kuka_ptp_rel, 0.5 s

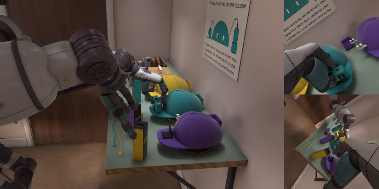R joints 113 80 -71 97 121 -71 -85, 690 -473 249, 44 1 -90, -1 100 0, 119, tips 21 -14 152, 30 130 154, 6 130 155. L joints 90 22 -59 101 19 -88 61, 835 -30 106, 22 -1 -97, -97 -3 -22, 21, tips 21 -38 151, 35 -78 155, 6 -80 154. Torso joints 402. Base. Camera 669 -1065 573, 9 92 -39, 100 -9 0

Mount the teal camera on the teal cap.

R: PTP_REL {A1 -0.01, A2 -0.44, A3 -0.03, A4 -0.80, A5 0.07, A6 -0.23, A7 -0.30}
L: PTP_REL {A1 -0.23, A2 -0.06, A3 -0.10, A4 -0.04, A5 -0.30, A6 0.14, A7 0.08}
L: GRIP(5.8)
SET_base({forward -0.1, left 0.1, turn_left 0.04})
